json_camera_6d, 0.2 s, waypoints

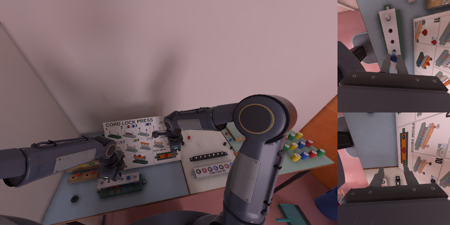R 23 207 657, 0 77 64, -18 -63 76, 52. L -236 295 575, 0 77 64, 8 -64 77, 16. Base. Camera 736, 0 -77 -64
{"right": {"position": [0.023, 0.207, 0.657], "rotation": [-0.984, 0.116, -0.138, -0.180, -0.627, 0.758], "gripper": 0.052}, "left": {"position": [-0.236, 0.295, 0.575], "rotation": [-0.997, -0.051, 0.061, 0.079, -0.636, 0.767], "gripper": 0.016}, "base": [0.000, 0.000, 0.000]}

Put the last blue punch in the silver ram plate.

{"right": {"position": [0.023, 0.207, 0.657], "rotation": [-0.984, 0.116, -0.137, -0.180, -0.627, 0.758], "gripper": 0.052}, "left": {"position": [-0.236, 0.298, 0.580], "rotation": [-0.997, -0.051, 0.061, 0.080, -0.637, 0.767], "gripper": 0.000}, "base": [0.000, 0.000, 0.000]}
